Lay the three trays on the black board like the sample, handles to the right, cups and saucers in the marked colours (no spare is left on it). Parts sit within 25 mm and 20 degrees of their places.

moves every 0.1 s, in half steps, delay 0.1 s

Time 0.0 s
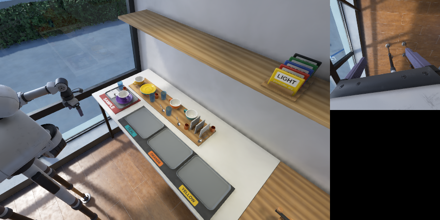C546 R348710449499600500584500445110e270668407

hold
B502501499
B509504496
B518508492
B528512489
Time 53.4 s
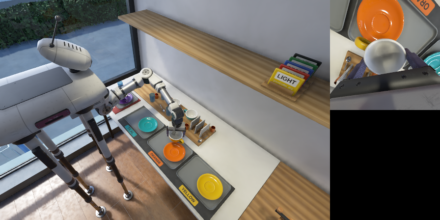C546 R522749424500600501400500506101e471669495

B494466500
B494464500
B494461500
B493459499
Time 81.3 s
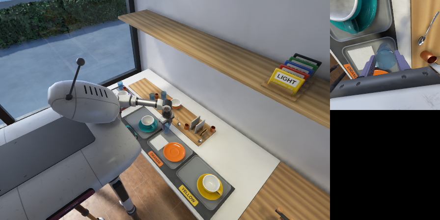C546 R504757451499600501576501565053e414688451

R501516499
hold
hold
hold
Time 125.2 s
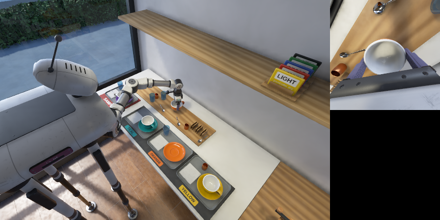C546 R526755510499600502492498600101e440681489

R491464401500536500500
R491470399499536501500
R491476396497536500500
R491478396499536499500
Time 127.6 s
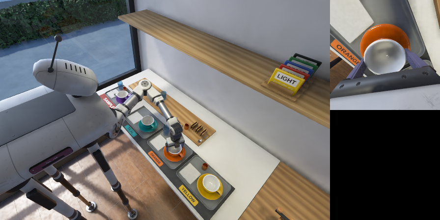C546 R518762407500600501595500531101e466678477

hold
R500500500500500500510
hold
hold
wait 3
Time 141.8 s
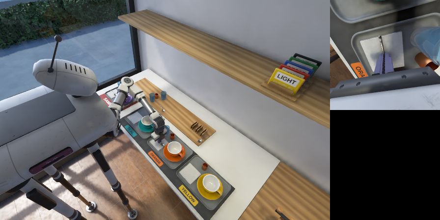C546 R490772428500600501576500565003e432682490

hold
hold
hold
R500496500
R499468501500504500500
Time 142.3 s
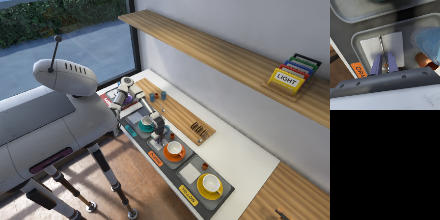C546 R490772428500600501576500565017e432682490

R499436507500506500500
R500414524500508500500
R501412544500510500500
R504434571500512500500
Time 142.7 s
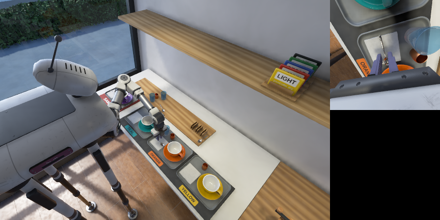C546 R490758432500600501579499562017e424672489

R507462592499512501500
R506488604499510501500
R505506609500510500500
R505512609500512500500
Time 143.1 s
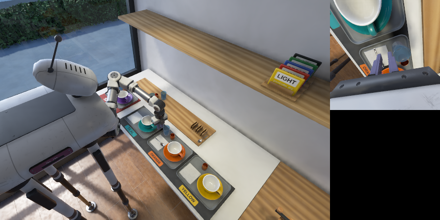C546 R491751452499600500584500555017e410672489

R508514609501512501500
R508514609501510501500
R507512607501510499500
R505512609501510499500
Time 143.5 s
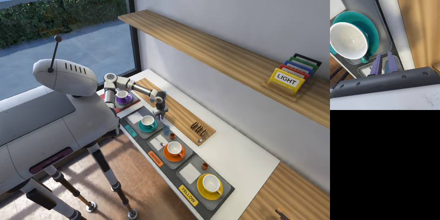C546 R493754475499600500588501548017e405675489

R505514609501512501500
R507514607501512501500
R508512606500512500500
R506512604501510499500
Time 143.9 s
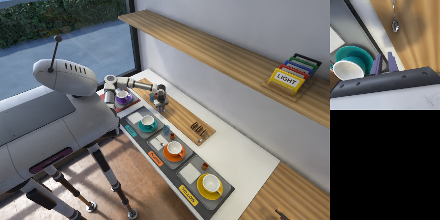C546 R493757499498600500592502540017e406680490

R505512600501510499500
R505510582501508499500
R505506561501506501500
R503502532501504501500
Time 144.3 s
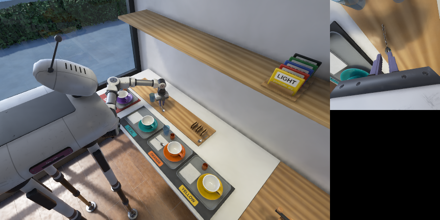C546 R494759517499600500594501534017e409683491

R502502510
R500500503501500499500
R500500500
hold
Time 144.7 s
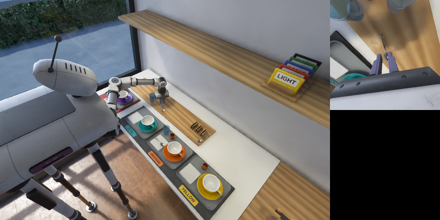C546 R494759521498600501595501532017e411684491

hold
hold
R500522500
R500546500
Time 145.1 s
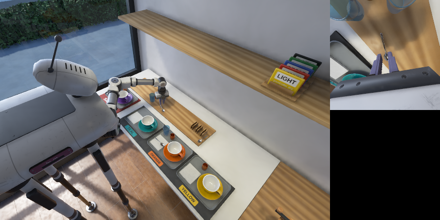C546 R494761521499600501595501532017e411685491

R500556500
R500552500500502500500
R499544499
R501532499
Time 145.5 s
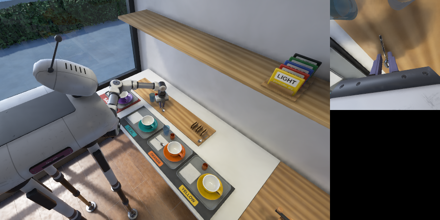C546 R494772521498600501595501532017e412691492

R500518500
hold
hold
hold
hold
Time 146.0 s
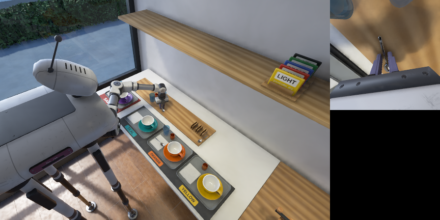C546 R494774521498600501595501531017e412692492

R501498499500500500483
hold
R500500500
hold
hold
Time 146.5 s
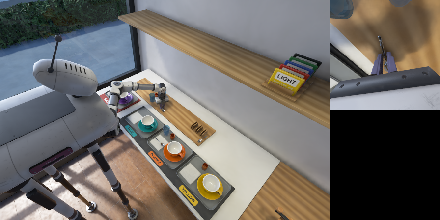C546 R494774521498600501595501531004e412692492

hold
R499498499
R487482494500496500500
R472466486500492500500
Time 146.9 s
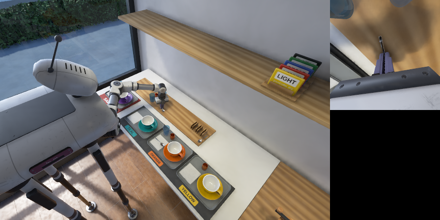C546 R493773521498600501595501533004e411691492

R446464474500486500500
R424472459500482500500
R412478454500482500500
R411482453497482500500
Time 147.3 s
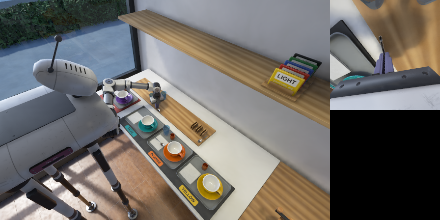C546 R481767514499600502591501542004e400686490

R411486453497482500500
R409490452500480500500
R409494452500480500500
R409496452497482500500
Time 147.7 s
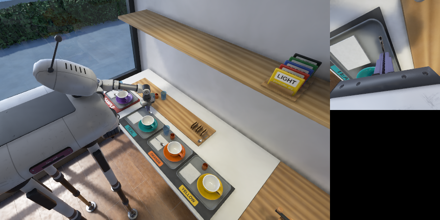C546 R459764502499600501583500556004e376679480

R411502453497482500500e420492448
R414510456499482501500e423496445
R428524463
R449534473500496500500
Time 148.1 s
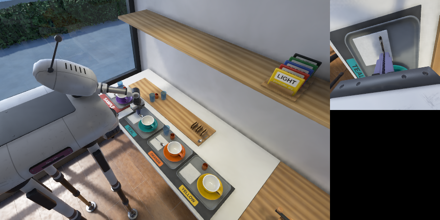C546 R441766493499600500576501565004e360678469

R472536486
R491528495
R499516499
hold
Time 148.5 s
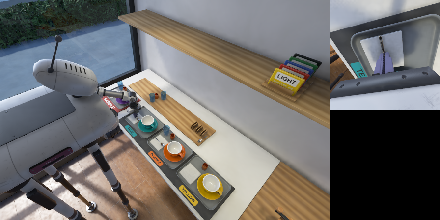C546 R438772490499600500576501565004e357680467

hold
R501500501500500500540
R501500501500500500540
R500500500500500500540
R500500500500500500540
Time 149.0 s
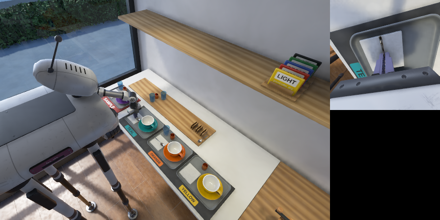C546 R438772491499600500576501565019e357680467

R500500500500500500540
R500500500500500500535
hold
hold
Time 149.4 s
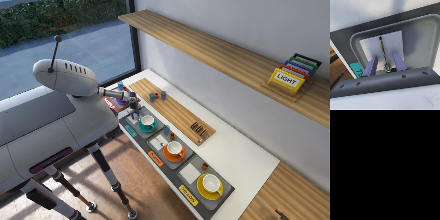C546 R438772491499600500576501565053e357680467

hold
hold
R505486507
R512458519
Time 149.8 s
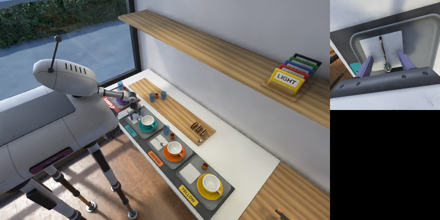C546 R438771491499600500576500565069e357680467

R524440540
R538442560
R549450578
R553456585
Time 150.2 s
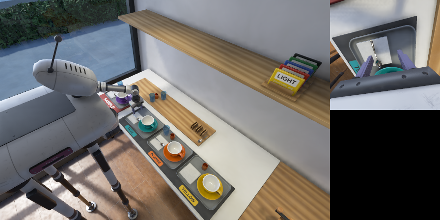C546 R445759503499600500575501566069e365675472

R553462587
R555466589501502501500
R556470590
R556472590
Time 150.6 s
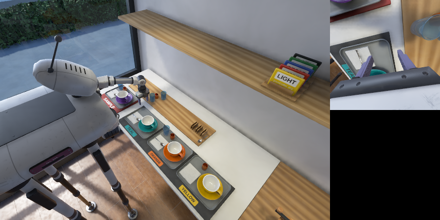C546 R457751523498600500576501565069e380675481

R554476590
R555480589
R547490576
R535506560
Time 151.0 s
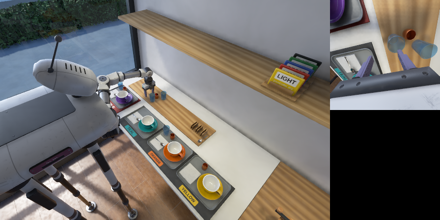C546 R469747541498600500576501565069e397678488

R519512538
R510508516
hold
hold
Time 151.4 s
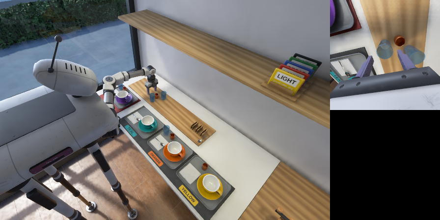C546 R472748546498600501576501565069e402680490

hold
hold
R500530500
R500556500
R500562500
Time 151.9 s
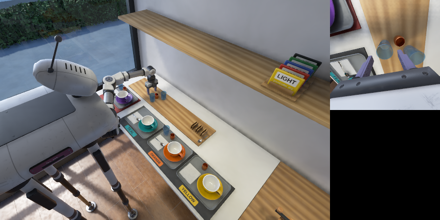C546 R471750547498600501576501565069e402681490

R500548500
R499526499
hold
hold
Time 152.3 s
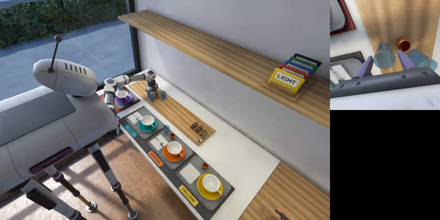C546 R471761546498600501576501565069e402686490

hold
hold
R500500500500500500479
hold
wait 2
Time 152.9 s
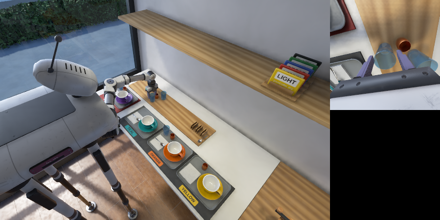C546 R471761546498600501576501565054e402686490

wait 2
R500496497500500500492
R494480489
R483462474
R469460448
